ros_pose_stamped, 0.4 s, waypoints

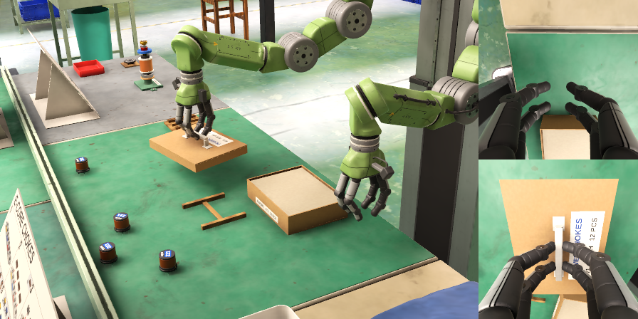R 558 -345 129, 0 0 -100, -99 -10 0, 6, tips 18 -10 147, 18 13 146, -18 12 146, -18 -11 146. L 462 204 97, 0 0 -100, 98 -18 0, 24, tips 19 20 146, 18 -20 147, -18 -20 146, -18 20 146. Base. Camera 1313 1032 779, -49 -76 -43, -83 56 -5
right_pose: {position: {x: 0.5584, y: -0.3452, z: 0.1290}, orientation: {x: 0.743, y: -0.670, z: 0.003, w: 0.000}}
right_gripper: {position: 0.0064}
right_thumb: {thumb_x: 0.0182, thumb_y: -0.0098, thumb_z: 0.1467}
right_index: {index_x: 0.0184, index_y: 0.0126, index_z: 0.1464}
right_middle: {middle_x: -0.0184, middle_y: 0.0118, middle_z: 0.1462}
right_ring: {ring_x: -0.0184, ring_y: -0.0107, ring_z: 0.1461}
left_pose: {position: {x: 0.4620, y: 0.2040, z: 0.0973}, orientation: {x: -0.767, y: -0.641, z: 0.001, w: 0.002}}
left_gripper: {position: 0.0238}
left_thumb: {thumb_x: 0.0189, thumb_y: 0.0197, thumb_z: 0.1465}
left_index: {index_x: 0.0184, index_y: -0.0200, index_z: 0.1469}
left_middle: {middle_x: -0.0184, middle_y: -0.0196, middle_z: 0.1464}
left_ring: {ring_x: -0.0184, ring_y: 0.0198, ring_z: 0.1462}
base: {forward: 0.0000, left: 0.0000, turn_left: 0.000}

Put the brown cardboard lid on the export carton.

right_pose: {position: {x: 0.5109, y: -0.1882, z: 0.1286}, orientation: {x: 0.695, y: -0.719, z: -0.001, w: 0.001}}
right_gripper: {position: 0.0000}
right_thumb: {thumb_x: 0.0181, thumb_y: 0.0043, thumb_z: 0.1401}
right_index: {index_x: 0.0184, index_y: -0.0081, index_z: 0.1368}
right_middle: {middle_x: -0.0184, middle_y: -0.0082, middle_z: 0.1368}
right_ring: {ring_x: -0.0184, ring_y: 0.0078, ring_z: 0.1376}
left_pose: {position: {x: 0.4621, y: 0.2041, z: 0.0974}, orientation: {x: -0.767, y: -0.641, z: 0.001, w: 0.002}}
left_gripper: {position: 0.0235}
left_index: {index_x: 0.0184, index_y: -0.0194, index_z: 0.1472}
left_middle: {middle_x: -0.0184, middle_y: -0.0193, middle_z: 0.1457}
left_ring: {ring_x: -0.0184, ring_y: 0.0199, ring_z: 0.1461}
